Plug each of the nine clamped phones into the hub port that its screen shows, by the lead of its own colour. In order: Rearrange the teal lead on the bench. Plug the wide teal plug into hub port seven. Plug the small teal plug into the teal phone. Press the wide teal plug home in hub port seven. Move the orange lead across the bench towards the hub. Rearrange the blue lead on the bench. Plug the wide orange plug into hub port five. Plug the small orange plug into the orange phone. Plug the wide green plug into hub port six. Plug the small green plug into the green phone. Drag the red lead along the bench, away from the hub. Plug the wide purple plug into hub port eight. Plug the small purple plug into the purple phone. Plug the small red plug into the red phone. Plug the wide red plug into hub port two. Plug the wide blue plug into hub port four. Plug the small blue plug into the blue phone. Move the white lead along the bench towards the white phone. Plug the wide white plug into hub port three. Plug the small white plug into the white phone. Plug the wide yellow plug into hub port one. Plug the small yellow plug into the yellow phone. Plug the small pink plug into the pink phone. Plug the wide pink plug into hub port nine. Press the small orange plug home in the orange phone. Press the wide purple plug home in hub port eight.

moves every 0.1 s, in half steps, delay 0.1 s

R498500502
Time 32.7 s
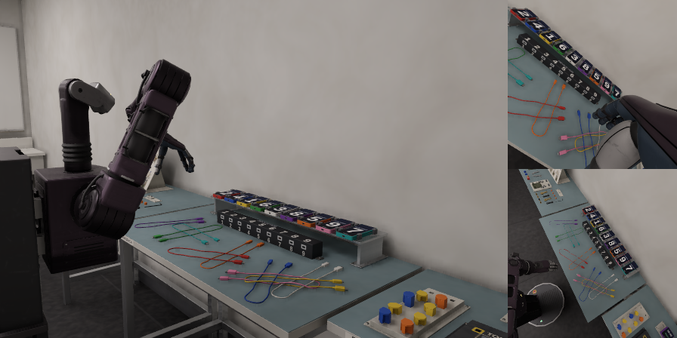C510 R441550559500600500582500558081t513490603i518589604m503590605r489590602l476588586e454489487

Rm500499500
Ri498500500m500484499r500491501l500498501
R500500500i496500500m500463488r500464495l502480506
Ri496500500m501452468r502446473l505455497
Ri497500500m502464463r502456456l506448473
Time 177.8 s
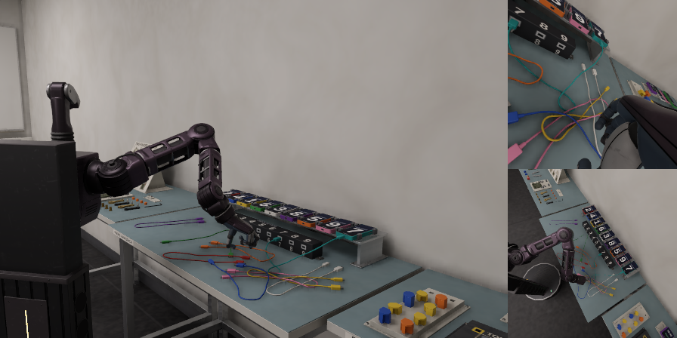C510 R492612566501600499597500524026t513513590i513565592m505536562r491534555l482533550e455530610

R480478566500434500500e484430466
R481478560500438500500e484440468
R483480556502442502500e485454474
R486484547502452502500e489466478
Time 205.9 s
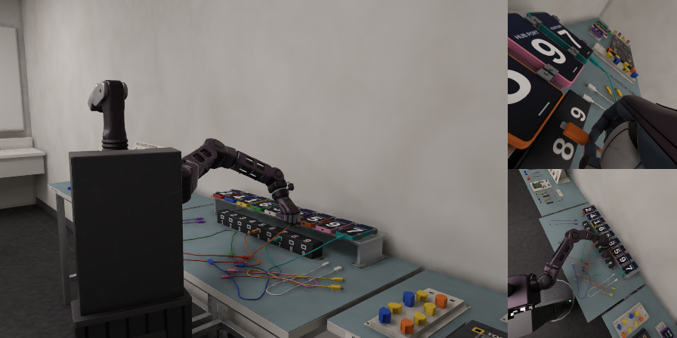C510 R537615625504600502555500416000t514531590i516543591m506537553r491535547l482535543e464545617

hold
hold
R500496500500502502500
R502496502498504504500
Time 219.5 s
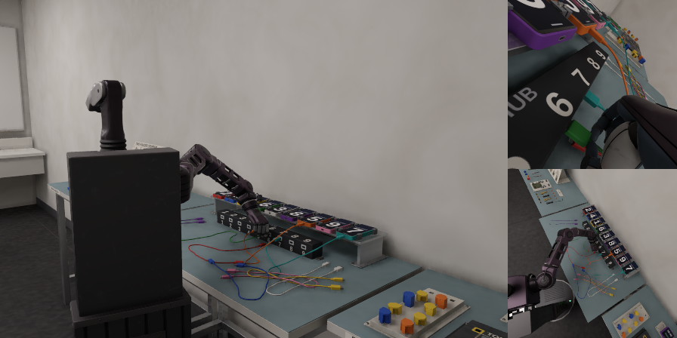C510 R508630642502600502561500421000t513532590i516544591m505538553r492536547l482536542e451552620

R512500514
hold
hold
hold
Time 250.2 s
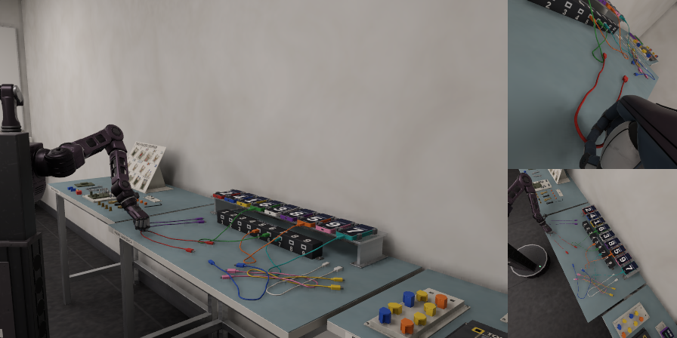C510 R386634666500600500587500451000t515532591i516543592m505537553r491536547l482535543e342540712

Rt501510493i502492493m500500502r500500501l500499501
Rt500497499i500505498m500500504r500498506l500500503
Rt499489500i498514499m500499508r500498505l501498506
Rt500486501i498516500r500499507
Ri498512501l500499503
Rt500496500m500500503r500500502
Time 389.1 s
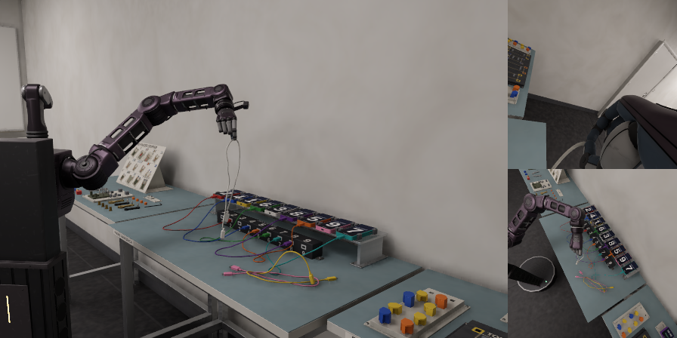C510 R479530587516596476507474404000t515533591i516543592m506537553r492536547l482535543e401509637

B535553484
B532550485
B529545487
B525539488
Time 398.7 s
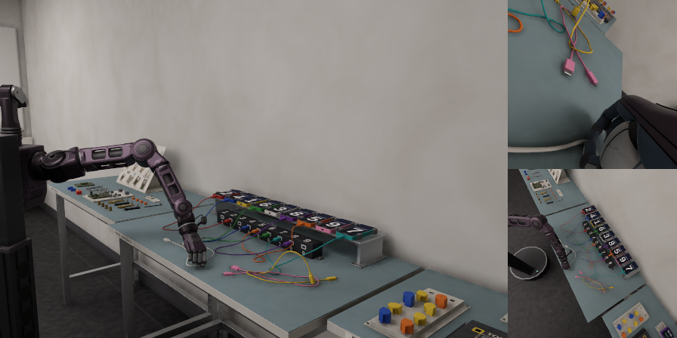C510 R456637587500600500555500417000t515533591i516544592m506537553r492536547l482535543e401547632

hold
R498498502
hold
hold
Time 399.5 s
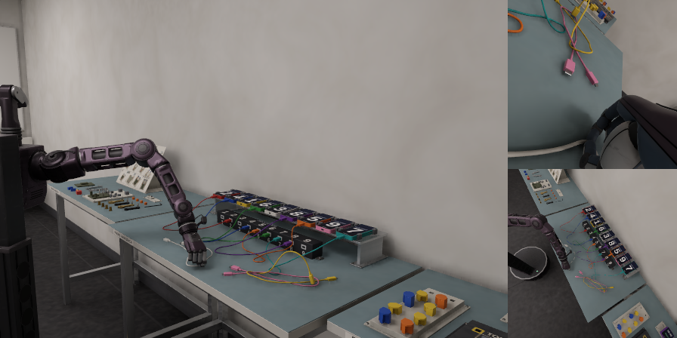C510 R456637587500600500555500417000t515533591i516544592m506537553r492536547l482535543e401547632

hold
Rt502514491i503487490m500500501
Rt500501498i500501496m500500504r500500501l501499502
Rt499486499i498516499m500500505r500499505l501499505
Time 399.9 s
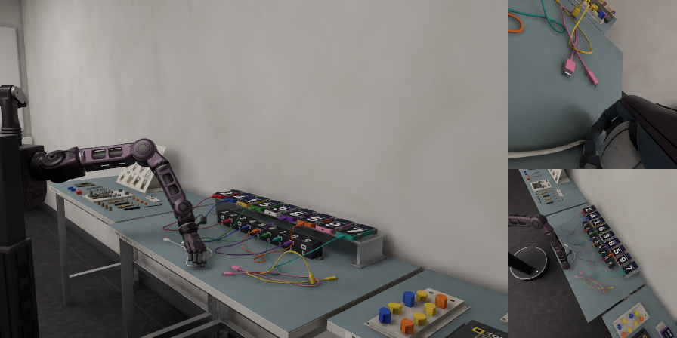C510 R456637587500600500555500417000t515533591i516544592m506537553r492536547l482535543e401547632

Rt499481499i498521499m500498506r500498508l500498506
Rt499481500i498520501m500499506l500499505
Ri499510500
hold
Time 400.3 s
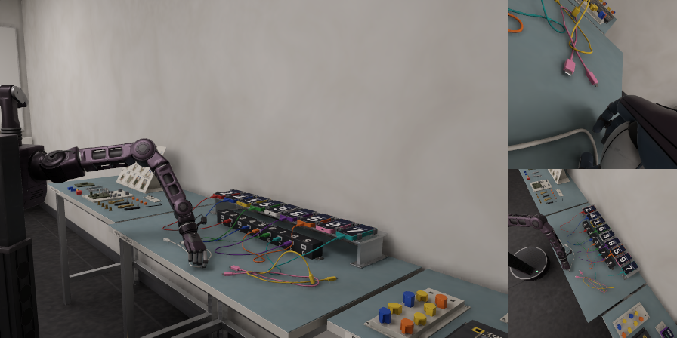C510 R456637587500600500555500417022t514515590i514564591m506536561r492534555l482533549e401547632

Rt500499500
hold
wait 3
R498490502
R498478502
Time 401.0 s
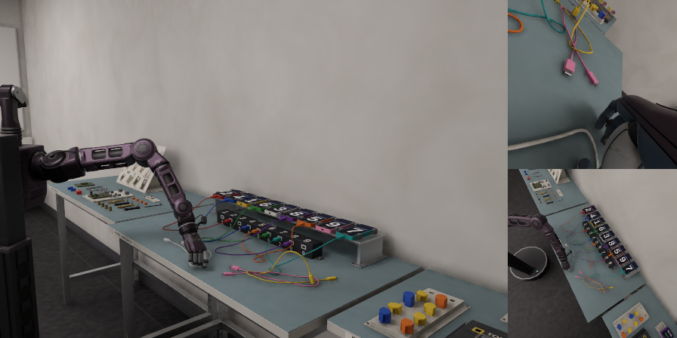C510 R456637587500600500555500417025t513513590i514566591m506536562r492534555l482533550e400546632

R498466502
R498456500
R498452500
R498450500
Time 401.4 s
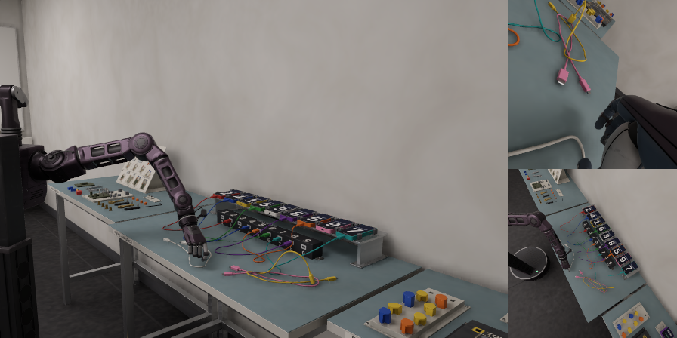C510 R456628587500600500555500417025t513513590i514566591m506536562r492534555l482533550e399539632

R487454510500490500500
R466456530500472500500
R446454548500454500500
R432448558500442500500
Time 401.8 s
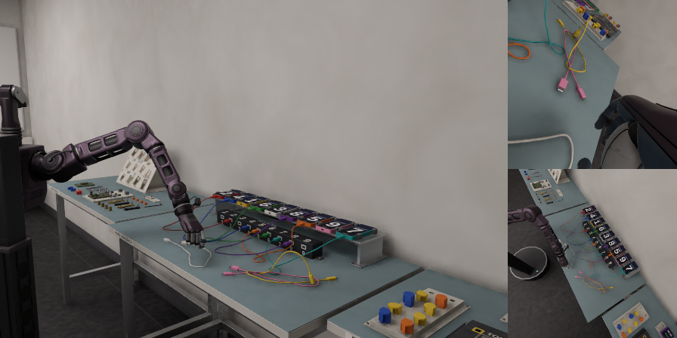C510 R449619593500600500570500429025t513513590i514566591m506536562r492534555l482533550e394526634

R430446560500440500500
R432448558500440500500
R441456551500448500500
R452464543500458502500
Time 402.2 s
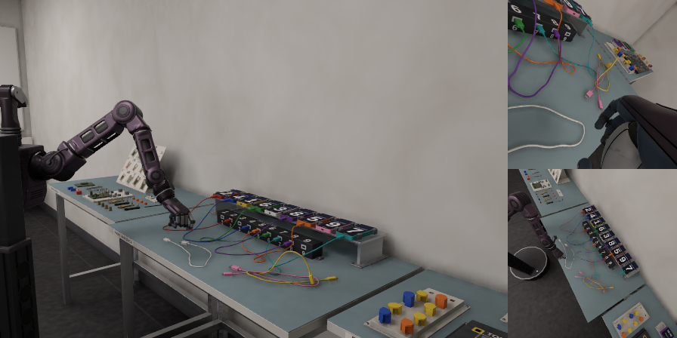C510 R436608604501600500593499464025t513513590i514566591m506536562r492534555l482533550e383509634

R468476528500472502500
R484488514
hold
hold
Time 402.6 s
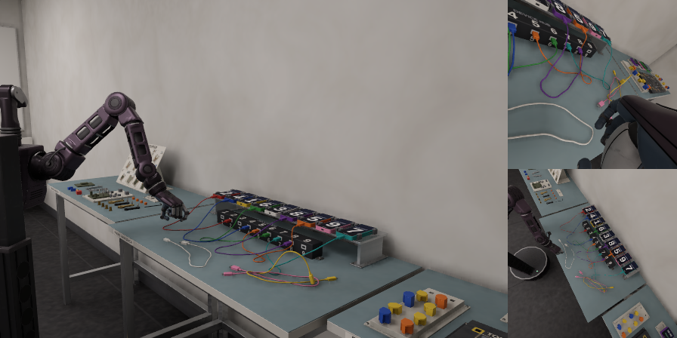C510 R431605608500600500597500476025t513513590i514566591m506536562r492534555l482533550e380505633

R500500500500498500500
hold
R498500502500500500500
R495502505500490500500t501511500i501488500e503506504
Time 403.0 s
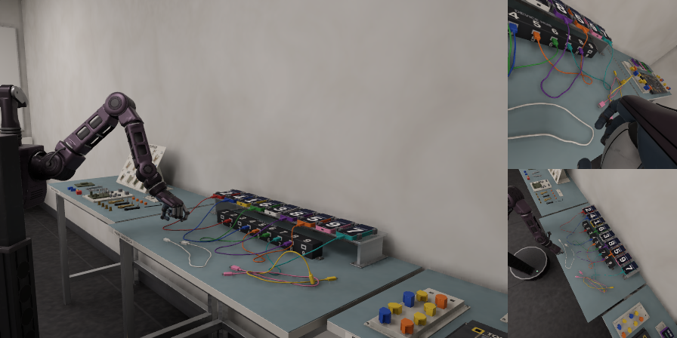C510 R432605608500600500597500477025t513513590i514566591m506536562r492534555l482533550e380505633

R488510513500470500500e509512505
R481516522500452500500i501493500e517520508
R478520528500440500500i500499500e524530517
R476524529500434500500t499496500i500497499e529542526
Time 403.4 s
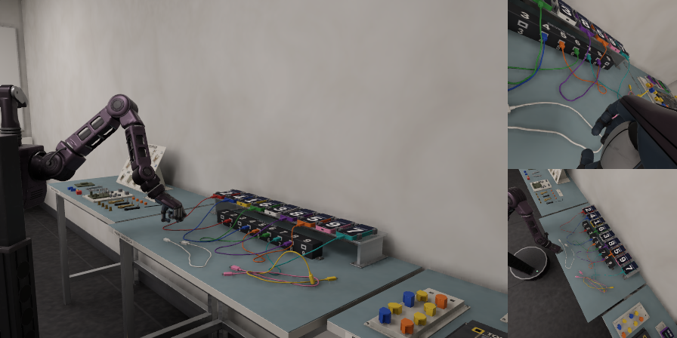C510 R429608612500600500600500509010t514524590i514556591m506536562r492534555l482533550e383509636

R474524529500432500500t500496500i500498500e531550528
R474524529502432500500t500501500e527542509
R474524529502432500500e524530489
R476522529500432500500e520524482
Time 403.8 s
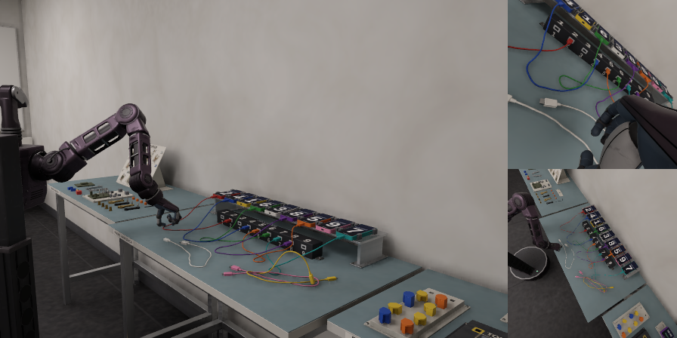C510 R424613618500600500583500556010t514523591i515554591m506536562r492534555l482533550e388517638

R478520528500438500500t500505498i501494498m500500499r500500499l500500499e516520484
R481518524500448500500t500501500i500500501m500500501r500500501l500500501
R483514520502456500500i500501500
R488508513502470500500r500500501l500500501
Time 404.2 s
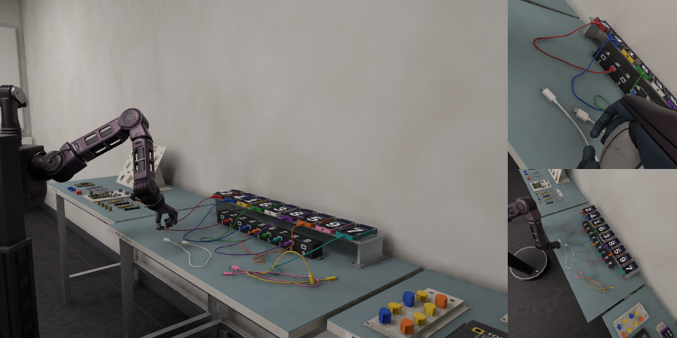C510 R420617623500600500553500585006t514525590i515553592m506536562r492534556l482533550e391521636

R493504505500488500500
hold
hold
B501499500
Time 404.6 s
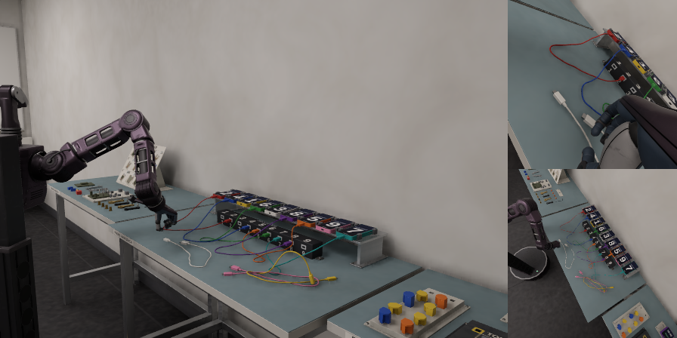C510 R419618624500600500549500587008t514525590i515554591m506536563r492534556l482533551e391521636

B507494500
B519484499
B531474498
B538469498
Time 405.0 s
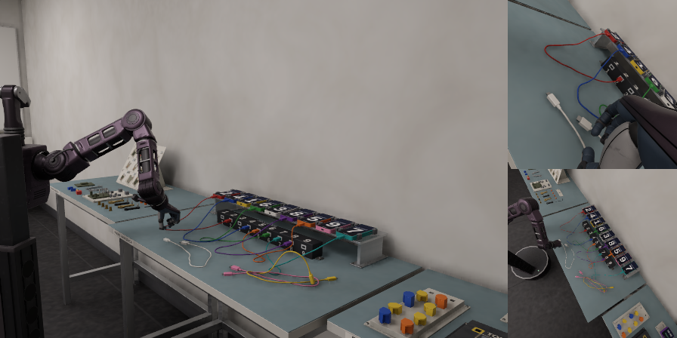C510 R426618629500600501549499587008t514525590i515554591m506536563r492534556l482533551e398521642

B537469498
B531474498
B519484498
hold
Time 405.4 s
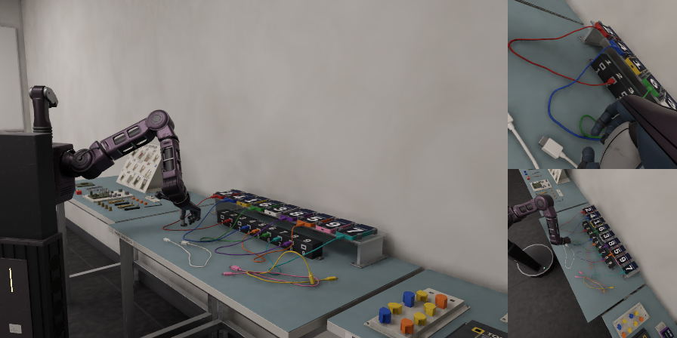C510 R440619641500600500549501587008t514525590i515554591m506536563r492534556l482533550e411521653

hold
hold
hold
hold
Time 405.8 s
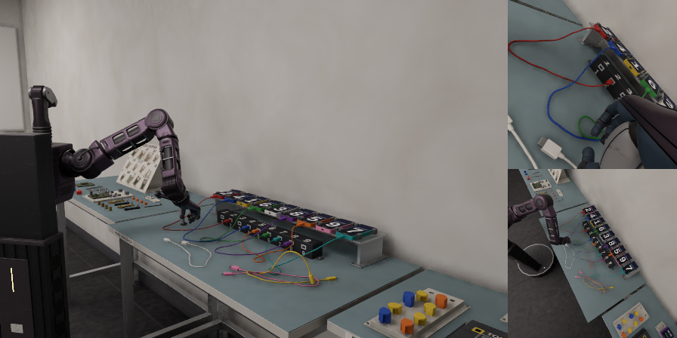C510 R438618639500600500550500587008t514525590i515554591m506536563r492534556l482533550e411521652

hold
hold
hold
R498522502
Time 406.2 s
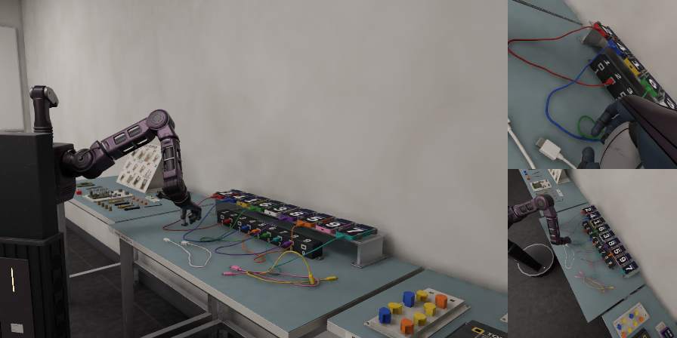C510 R439618640500600500550500587008t514525590i515554591m506536563r492534556l482533550e411521652

R498544504
R500548502
R500538502
R498522502
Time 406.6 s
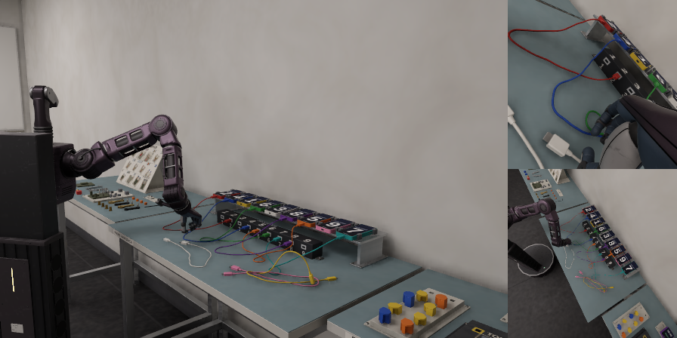C510 R439627640500600500549500587008t514525590i515554591m506536563r492534556l482533550e415527649

hold
hold
R498500502500502500500
hold
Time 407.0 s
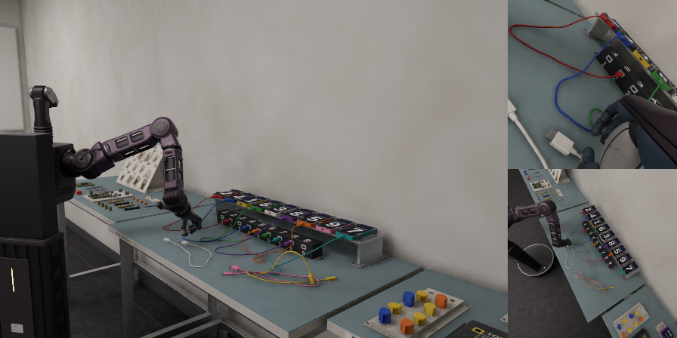C510 R439628640500600500550500587008t514525590i515554591m506536563r492534556l482533550e415528649

hold
R498514500
R498528500500498500500
R498534502
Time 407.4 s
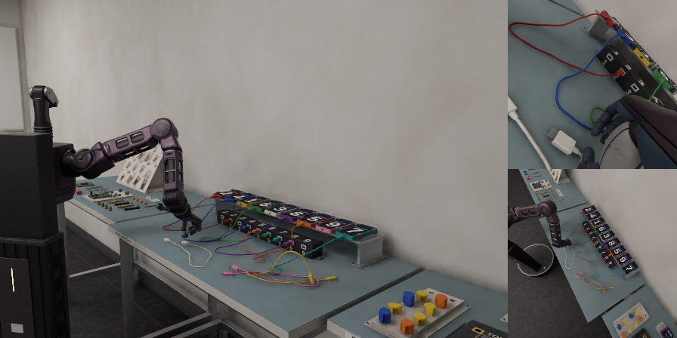C510 R439631640500600500550500587008t514525590i515554591m506536563r492534556l482533550e416530648

R498534502
R498528502
R498520500
hold
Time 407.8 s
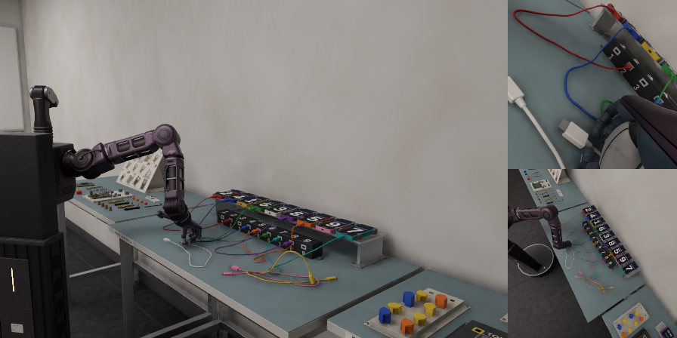C510 R439638640500600500550500587008t514525590i515554591m506536563r492534556l482533550e418535645

R498502502
hold
hold
Rt500505500i500496501
hold
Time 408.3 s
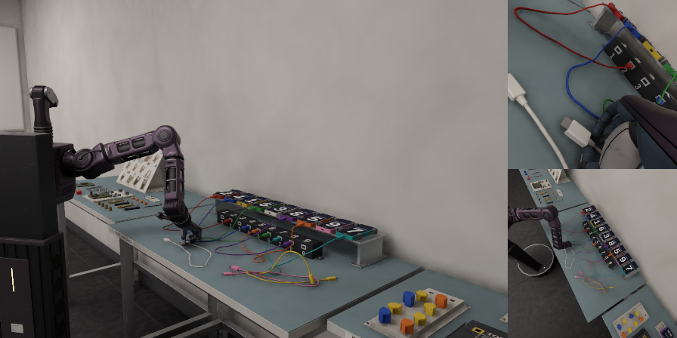C510 R439638640500600500550500587008t514525590i515554591m506536563r492534556l482533550e418535645

Ri500495500
R498500500i501495500
Rt501502500i501495500
Ri501495500
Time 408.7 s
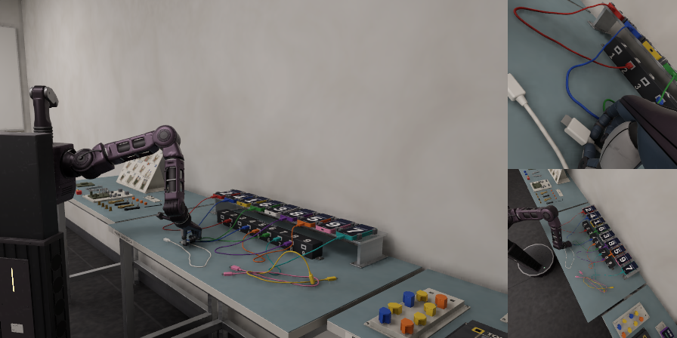C510 R439638640500600500550500587000t514530591i515548592m506536563r492534556l482533550e418535645

Rt500503500i500495500
Rt500502498i500497498m500500499r500500499l501500499
Rt501509495i502491494m500500498r500500498l501500498
Rt502515491i503486490m500500497r500500497
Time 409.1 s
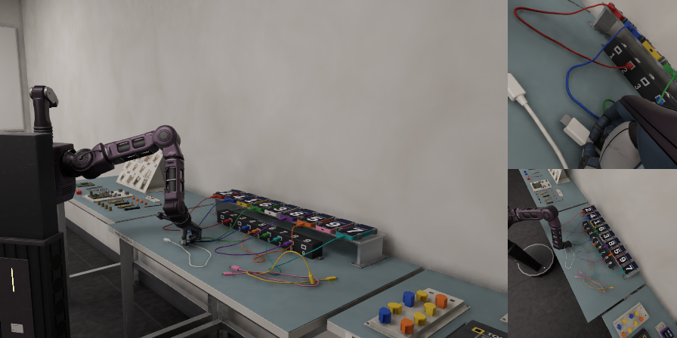C510 R439638640500600500550500587000t515530591i516545592m506536562r492534555l482533550e418535645

Rt502515491i503486490l501500498
Ri503486491m500500497r500500498l501500498
R498502502t502514492r500500498
Rm500500497r500500498l500500498
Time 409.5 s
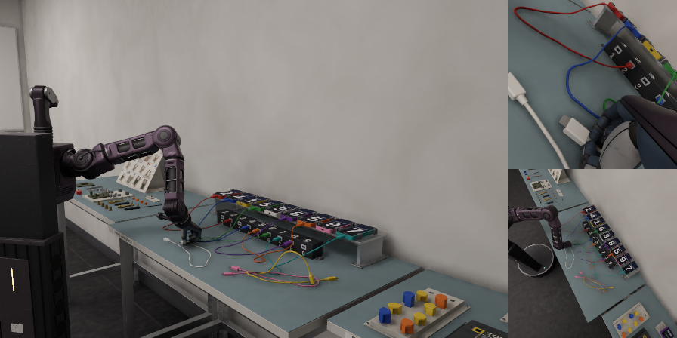C510 R439638640500600500550500587000t515532590i516544591m506536559r492534553l483533547e418535645

R500500500m500500497r500500498l500500498
R500490500
R498476502m500500497r500500498l500500498
R498466502
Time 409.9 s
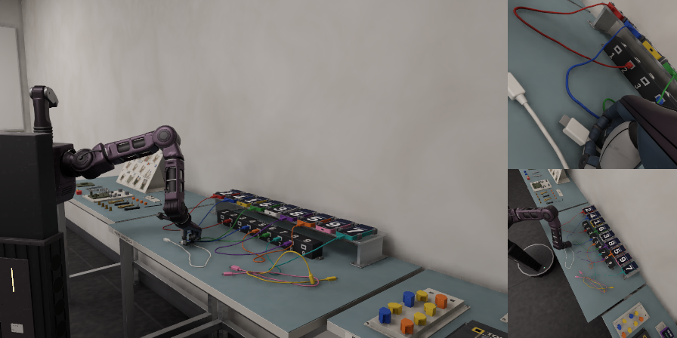C510 R439637640500600500550500587000t515532590i516544591m506536556r492534550l483533545e418534646

R498464502
R498466500t502515491m500501499r500501498l500501499
R498472502
R498484502
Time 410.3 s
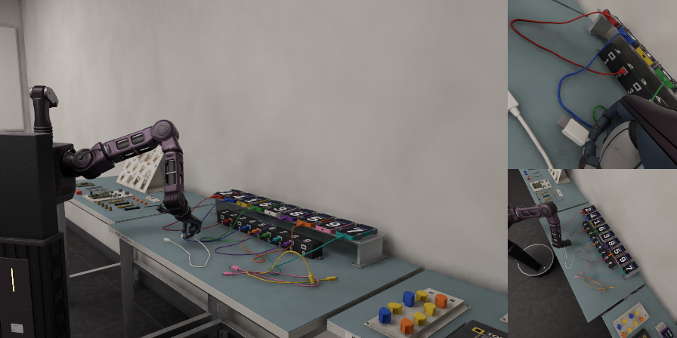C510 R439630640500600500550500587000t515532590i516544591m506537554r492534548l482533544e415529649

hold
R498498500
hold
R498494502
R501472504500508498500e489478505
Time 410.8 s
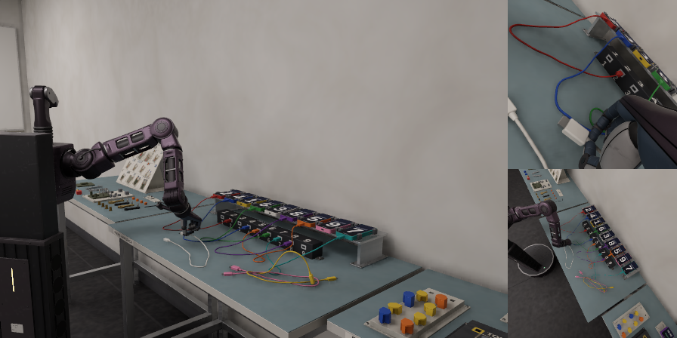C510 R439628640500600500550500587000t515532590i516544591m506537553r492534548l482534544e415528649

R505450507500518498500
R509452511500534500500
R514468518500548500500m500501499r499501499l500501499
R518480520500556500500
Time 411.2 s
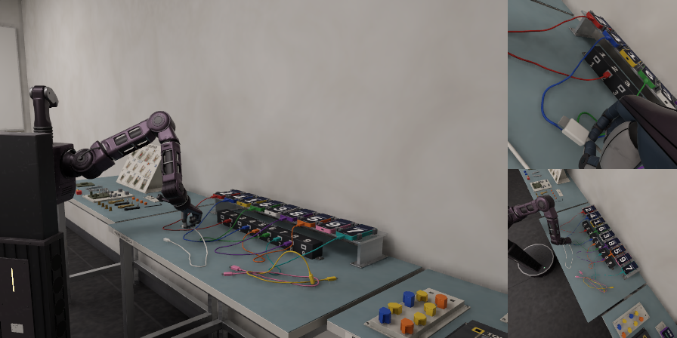C510 R441620642500600500565499576000t515532590i516544591m506537553r492534548l482534544e410520654

R518488520500558500500
R516494520500556500500
R516496520500556498500e482486530
R518496520500556498500e482490534
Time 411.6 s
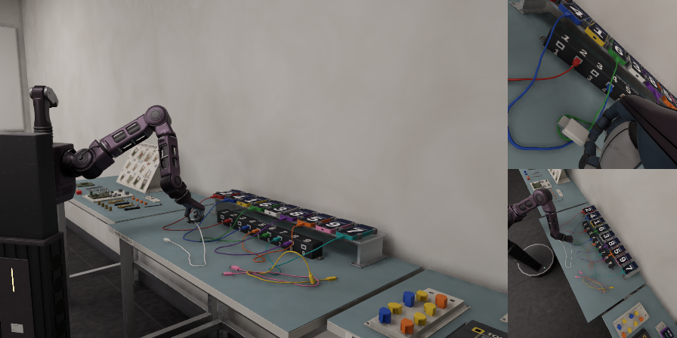C510 R445618646500600500590500543000t515532590i516544591m506538552r491535547l482535543e406516661

R518496518502556500500
R518496520502556500500
R518496520500556498500
R518498520500556498500
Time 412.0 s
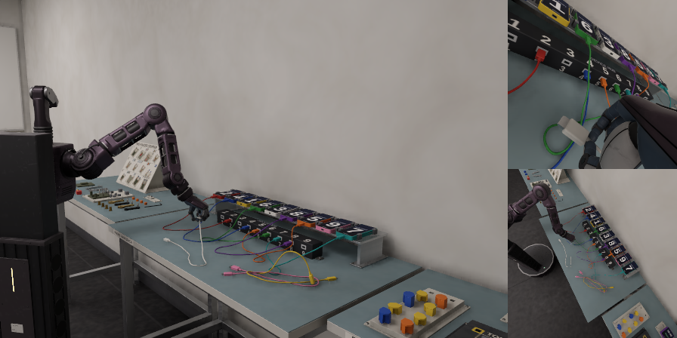C510 R449617650501600501600499502000t515532590i516544591m506538552r491535547l482535543e401517672

R517498522500556500500
R519500523500556500500
R521502525502556500500
R527504527502556500500
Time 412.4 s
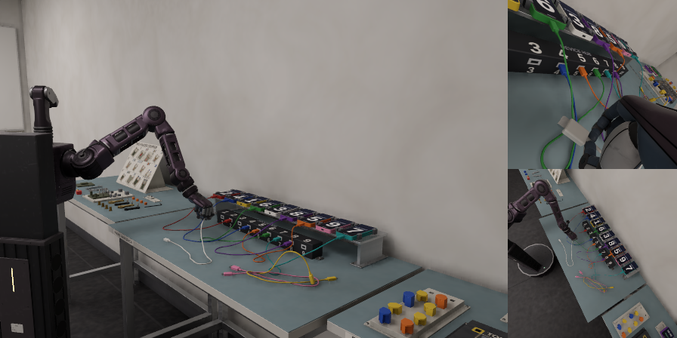C510 R453618655501600501592499461000t515532590i516544591m506538552r491535547l482535543e396521683

R532510532500556500500
R541526541500550500500
R550540549500540498500
R553542547500530500500
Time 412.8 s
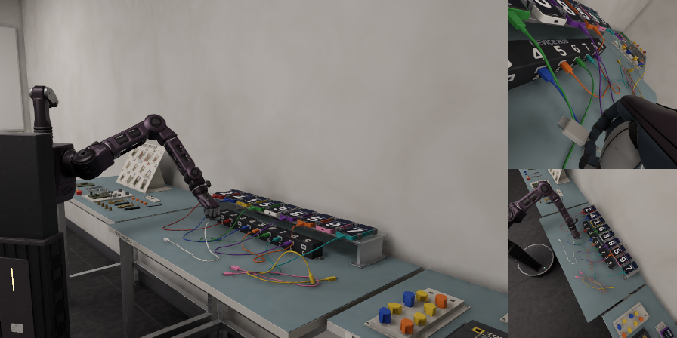C510 R462622663502600501570500429000t515532590i516544591m506538552r491535547l482535543e396534692

R547536542500520500500e521578509
R536524533502510498500e516558502
R527514525502504498500
R520508519
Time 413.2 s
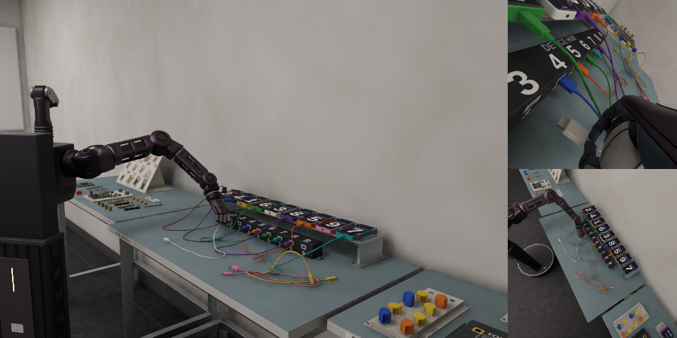C510 R471629672502600501560500420000t515532590i516544591m506538552r491535547l482535543e400547693

R515504512
hold
R500498500
hold
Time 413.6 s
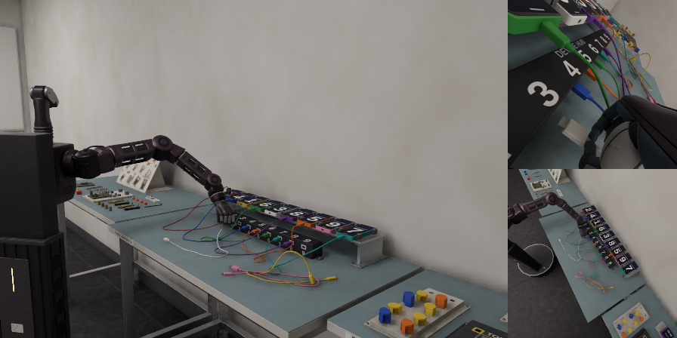C510 R474630674502600502560500420000t515532590i516544591m506538552r491535547l482535543e401549692

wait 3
R498498498
hold
hold
R496498498
hold
hold
R500498502500502500500
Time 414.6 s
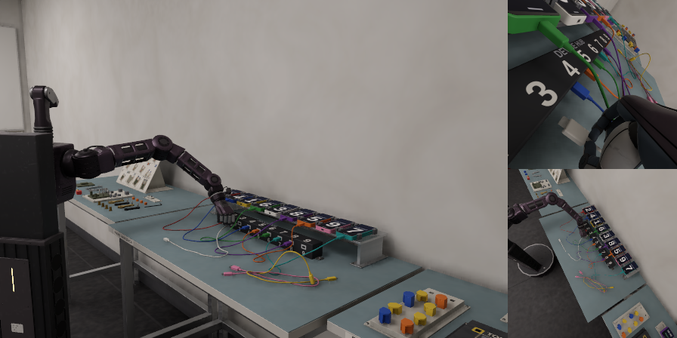C510 R474630674502600502560500420000t515532590i516544591m506538552r491535547l482535543e401549692

R501498504498502502500
R503498504
R504498502500500500500
R502498502
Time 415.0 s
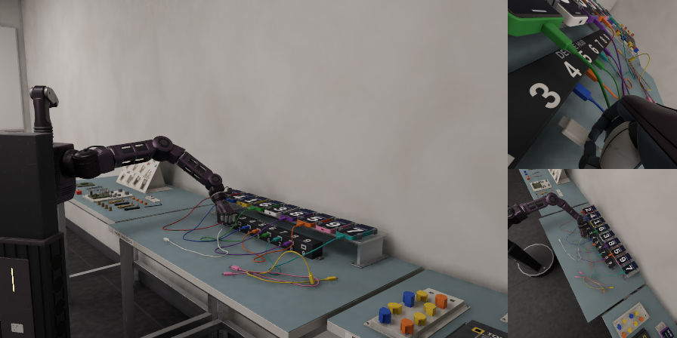C510 R475630675501600501559500420000t515532590i516544591m506538552r491535547l482535543e401551692

R501498504
R503498504
R503498504
R503500504
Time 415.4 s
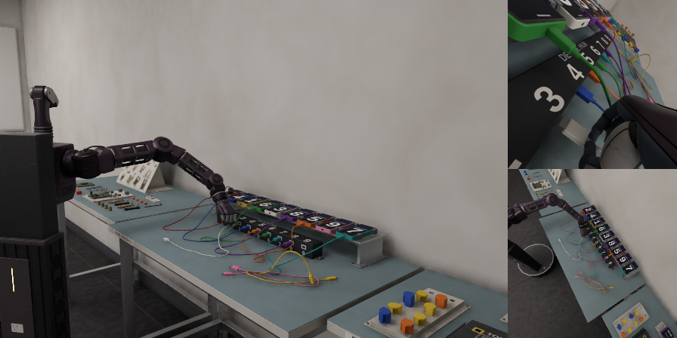C510 R476630676502600501559500420000t515532590i516544591m506538552r491535547l482535543e402551691

R503500504
R505498505
R505498507
R507500509
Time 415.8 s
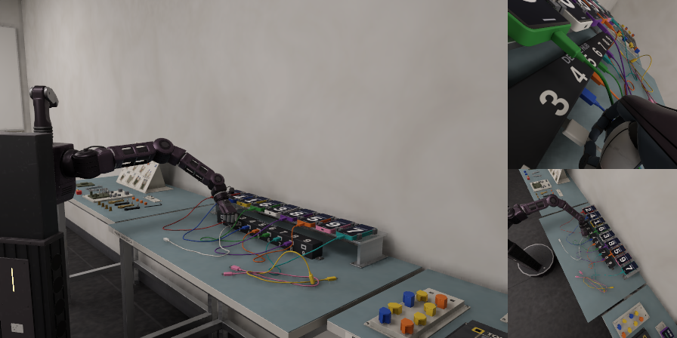C510 R477630676502600501559500419000t515532590i516544592m506538552r491535547l482535543e403553691

R507500511
R508500513
R510500515
R510500517
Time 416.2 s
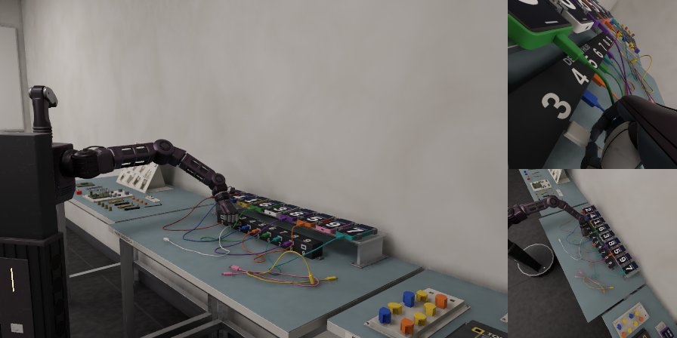C510 R478630677501600501559500419000t512532590i516544592m506538552r491535547l482535543e403555690

R510498519
hold
Ri503485489r500501500
hold
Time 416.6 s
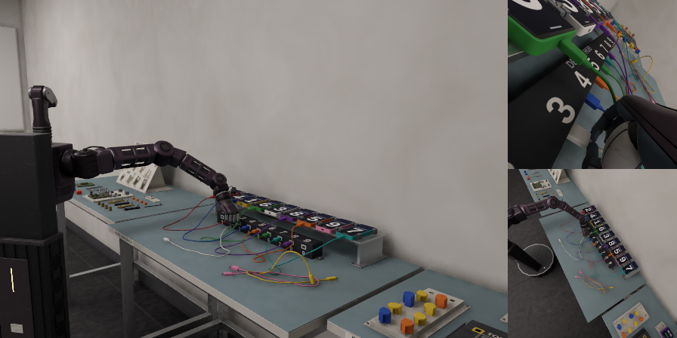C510 R479630678501600501559500419000t512532590i516544592m506538552r491535547l482535543e404555689

hold
R498500504t504513493i503487491m500499501l500500501
R492500499t503505497i501496496m500499504r500498502l500500502
R492500499t502496500i499506499m499499507r500499504l501498506
